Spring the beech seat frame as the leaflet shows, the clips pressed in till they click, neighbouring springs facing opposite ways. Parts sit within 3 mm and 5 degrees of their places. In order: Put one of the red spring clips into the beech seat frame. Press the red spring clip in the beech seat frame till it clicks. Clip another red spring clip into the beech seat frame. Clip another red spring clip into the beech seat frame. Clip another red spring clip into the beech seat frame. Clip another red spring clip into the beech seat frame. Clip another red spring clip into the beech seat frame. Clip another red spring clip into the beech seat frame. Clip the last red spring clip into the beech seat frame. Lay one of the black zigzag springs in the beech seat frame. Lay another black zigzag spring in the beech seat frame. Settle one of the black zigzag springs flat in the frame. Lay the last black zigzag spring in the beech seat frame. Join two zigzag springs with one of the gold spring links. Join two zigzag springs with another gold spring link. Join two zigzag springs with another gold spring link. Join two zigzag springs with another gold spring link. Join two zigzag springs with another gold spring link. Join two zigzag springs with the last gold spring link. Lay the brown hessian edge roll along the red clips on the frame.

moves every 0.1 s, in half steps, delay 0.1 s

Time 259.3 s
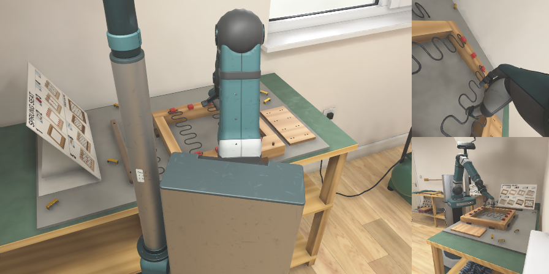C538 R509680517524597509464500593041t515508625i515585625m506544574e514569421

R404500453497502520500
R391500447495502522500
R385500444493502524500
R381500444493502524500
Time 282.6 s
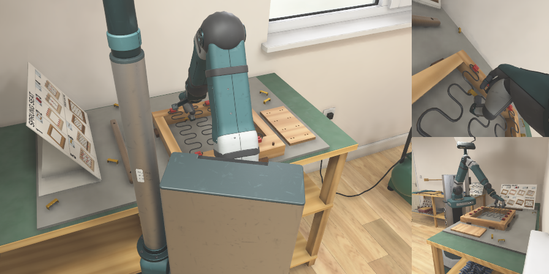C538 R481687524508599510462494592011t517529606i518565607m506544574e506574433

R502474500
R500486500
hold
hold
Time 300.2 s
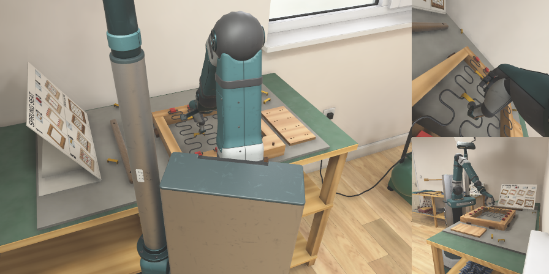C538 R490682500507599511468492594044t518511622i515588625m505551605e512567410

Rt497483499i505511499m500539511
Rm500519500
Rm500510499
R496500498
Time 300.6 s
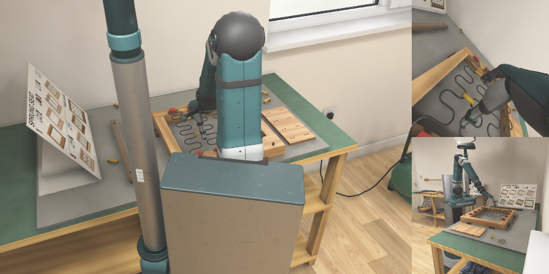C538 R490682500507599511468492594096t516488623i521605625m504602626e512567410

R474500495492496500500m500503500
R443500491484492501500
R411500484476486501500
R389500475472484499500
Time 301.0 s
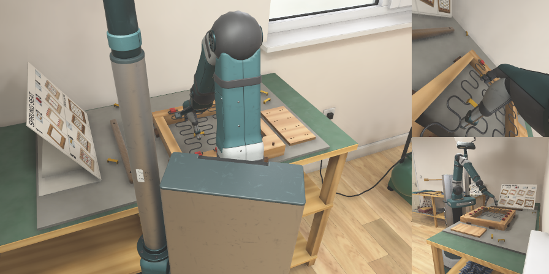C538 R483682499506600504464499593096t515488623i521604625m504607625e511567411

R376500464468482498500
R370500454466482496500
R369500444466482492500i500502499
R371500436467482490500
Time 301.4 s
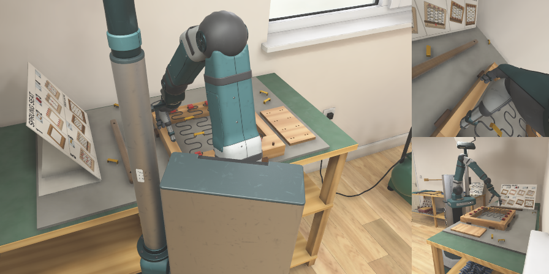C538 R459682491510598482453520586096t515488623i521604625m504607625e505569416

R376502426469482488500
R382504420471484485500
R392508417475486483500
R404510419479486483500
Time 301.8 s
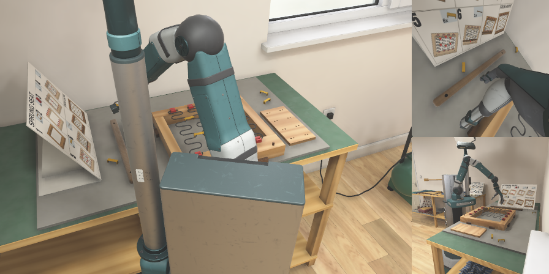C538 R437682476523591464447542573096t515488623i521602626m504607625e494572421

R427512434485490487500
R450510452490492491500
R475506473
R490500491498500498500
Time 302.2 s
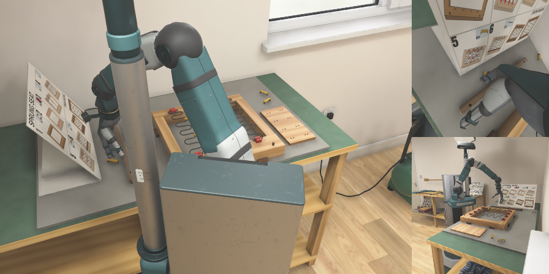C538 R424684464533584458446554564096t515488623i521602626m504607625e483576423

hold
R500500500500500500500
hold
hold
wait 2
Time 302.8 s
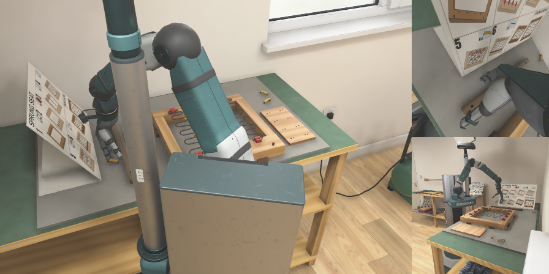C538 R423684464533584457446554564096t515488623i521602626m504607625e482577423

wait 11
R504500500
R518500503500504500500
R532500506500506500500
R536498506500508500500
R532498506500506500500
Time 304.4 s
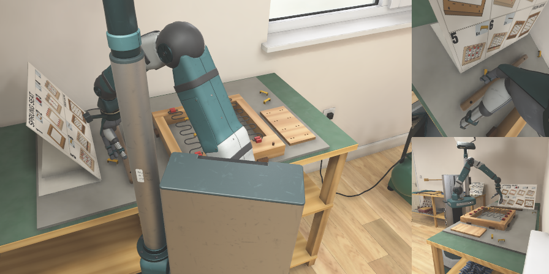C538 R427684464532584456448554566096t515488623i521602626m504607625e484576423

R518500503500504500500
hold
hold
hold
hold
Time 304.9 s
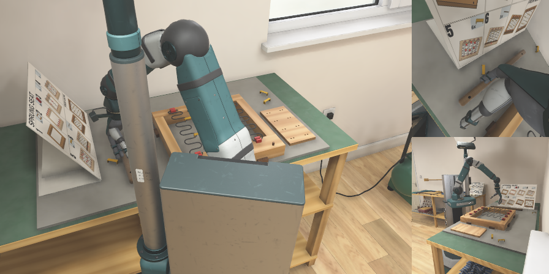C538 R430684465531584455450554567096t515488623i521602626m504607625e486575422

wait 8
R484504497
R466510496
R460514494500502500500
R466510494
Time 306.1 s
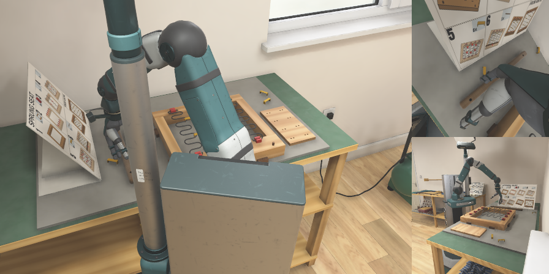C538 R427685464531584455450554567096t515488623i521602626m504607625e484576423

R482506495
hold
R500500500500500500500
hold
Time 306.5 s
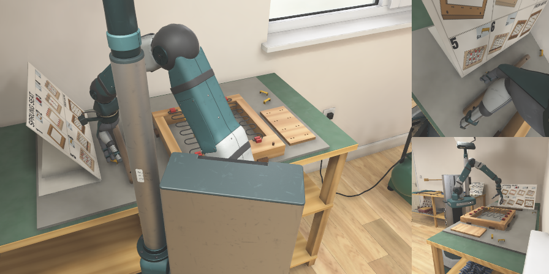C538 R423687464531584455450555567096t515488623i521602626m504607625e481577424

R500500500
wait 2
R500518498
R500536498
R502536502
R502520508
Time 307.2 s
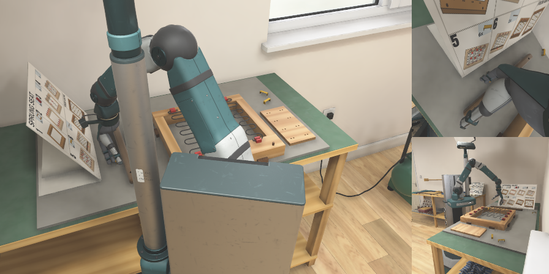C538 R423690463531584455450555567096t515488623i521602626m504607625e480579425

R505508516
R505502524
R503500530
R500500532
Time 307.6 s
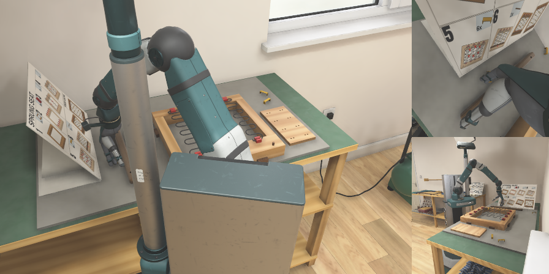C538 R423693466531584455450555567096t515488623i521602626m504607625e479580427

R493500530
R487500527
R489500521500496500500
R493500512500490500500
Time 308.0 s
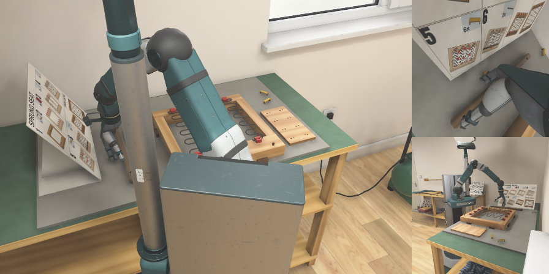C538 R422693472531584455450555568096t515488623i521602626m504606625e477582430

R496500508502488500500
R498500506502488500500
R500500506500488500500
R500500506500488500500
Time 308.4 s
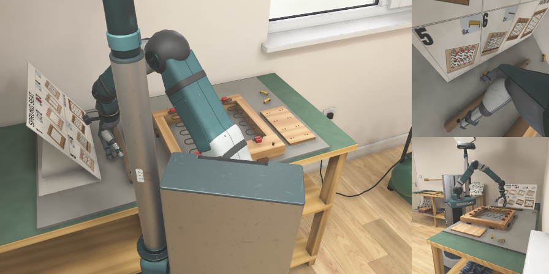C538 R421693475534584458446554564096t515488623i521602626m504606625e476583432

R500500506500488500500
R500500506500488500500
R500500506500490500500
R498500504500490500500
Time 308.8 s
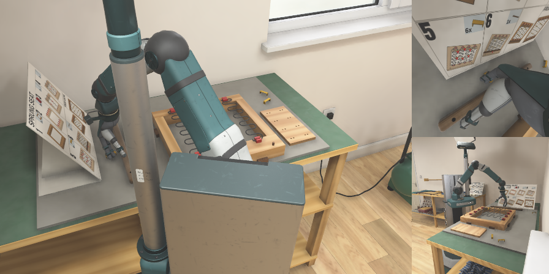C538 R421693476539584462440554559096t515488623i521602626m504606625e475584432

hold
R500496502
R496484506502498502500
R493474510506498506500
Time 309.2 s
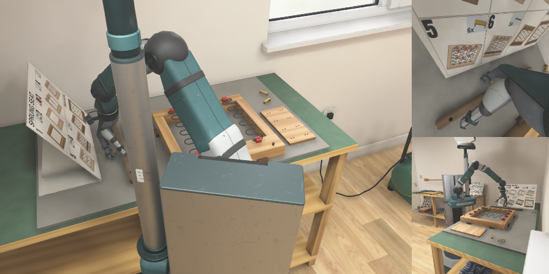C538 R421693477540584463438554557096t515488623i521602626m504606625e475585433

R489478513513492511500
R487490515519488517500
R485500515523484521500
R485504513525484523500
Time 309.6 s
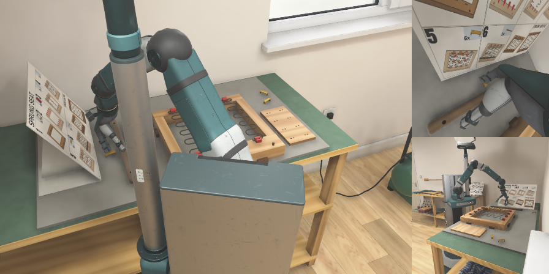C538 R419689480535589472431545557096t515488623i521601626m504606625e478582430

R485506513527484523500
R487508513527484521500
R487508513527486521500
R487506511527486521500
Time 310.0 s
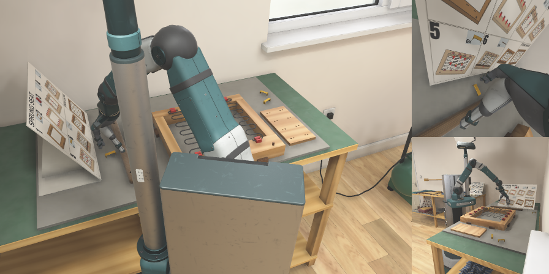C538 R415691483523597493420523555096t515488623i521601626m504606625e480579428

R487506511527486519500
R489506511527488517500
R490506508521490513500
R494504506514494509500
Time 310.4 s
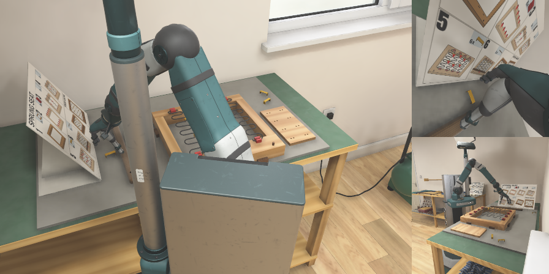C538 R412692487510599513413502549096t515488623i521601626m504606625e481578426

R496502504508496506500
hold
R500500500
hold
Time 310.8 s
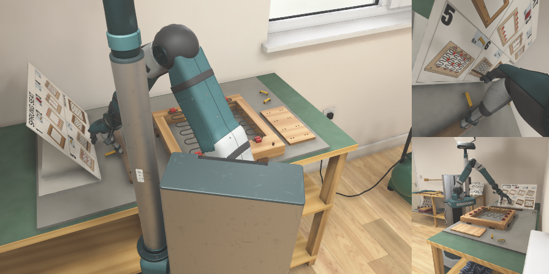C538 R411693488505598520411495546096t515488623i521601626m504606625e481579427

hold
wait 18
R506496496490508497500
R509490490478516491500
R515482483465524486500
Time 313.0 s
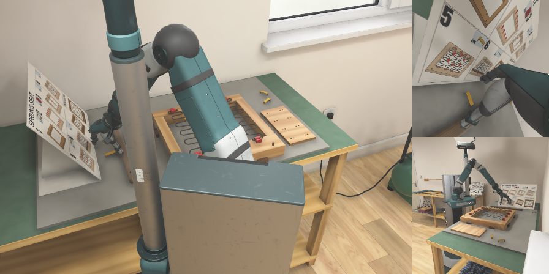C538 R411692487507599515413498549096t515488623i521601626m504606625e481578426

R519480479459530480500
R523478477455536476500
R525478477455540474500
R523480477459540474500
